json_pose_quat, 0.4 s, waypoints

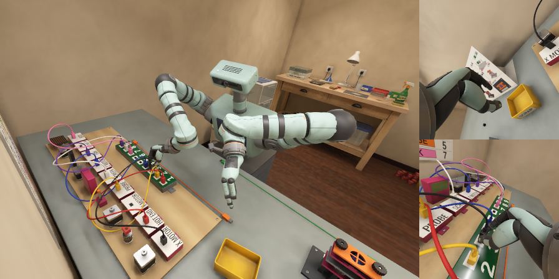R 584 -74 62, 44 -2 -90, -3 -100 1, 3, tips 15 27 104, 14 49 105, 6 38 53. L 577 300 179, 9 42 -90, -87 -41 -27, 18, tips 12 -18 105, 13 -61 106, 5 -37 62. Base. Camera 904 458 565, -67 -54 -51, -67 73 12
{"right": {"position": [0.584, -0.074, 0.062], "rotation": [0.008, 0.974, -0.013, 0.225], "gripper": 0.003, "thumb": [0.015, 0.027, 0.104], "index": [0.014, 0.049, 0.105], "middle": [0.006, 0.038, 0.053]}, "left": {"position": [0.577, 0.300, 0.179], "rotation": [0.207, -0.836, 0.503, 0.073], "gripper": 0.018, "thumb": [0.012, -0.018, 0.105], "index": [0.013, -0.061, 0.106], "middle": [0.005, -0.037, 0.062]}, "base": [0.000, 0.000, 0.000]}

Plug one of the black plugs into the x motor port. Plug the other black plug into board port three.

{"right": {"position": [0.584, -0.074, 0.041], "rotation": [0.008, 0.981, -0.008, 0.193], "gripper": 0.000, "thumb": [0.017, 0.060, 0.087], "index": [0.020, 0.017, 0.086], "middle": [0.006, 0.038, 0.052]}, "left": {"position": [0.576, 0.300, 0.179], "thumb": [0.013, -0.018, 0.105]}}
